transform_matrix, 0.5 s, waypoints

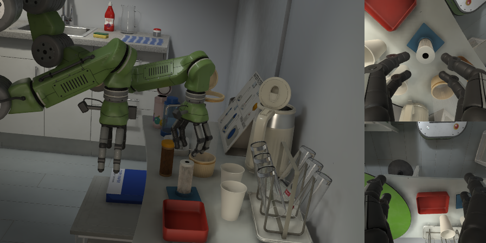R 355 -157 215, 0 0 -100, 0 100 0, 126, tips 18 -74 147, 18 74 147, -18 74 147, -18 -74 147. L 567 58 167, 0 0 -100, -73 68 0, 51, tips 18 34 147, 18 -34 147, -18 -34 146, -18 34 147. Base. Camera 459 -1218 681, 6 95 -32, 99 -3 10
right matrix: -1.000 0.000 -0.001 0.355 0.000 1.000 0.000 -0.157 0.001 0.000 -1.000 0.215; gripper: 0.126; thumb: 0.018 -0.074 0.147; index: 0.018 0.074 0.147; middle: -0.018 0.074 0.147; ring: -0.018 -0.074 0.147
left matrix: -0.683 -0.731 -0.002 0.567 -0.731 0.683 0.000 0.058 0.001 0.002 -1.000 0.167; gripper: 0.051; thumb: 0.018 0.034 0.147; index: 0.018 -0.034 0.147; middle: -0.018 -0.034 0.146; ring: -0.018 0.034 0.147
base: 0.000 0.000 0.000

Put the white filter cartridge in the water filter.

right matrix: -1.000 0.000 -0.002 0.356 0.000 1.000 0.000 -0.157 0.002 0.000 -1.000 0.215
left matrix: -0.682 -0.731 0.000 0.564 -0.731 0.682 -0.002 0.058 0.001 -0.001 -1.000 0.106; ring: -0.018 0.033 0.147
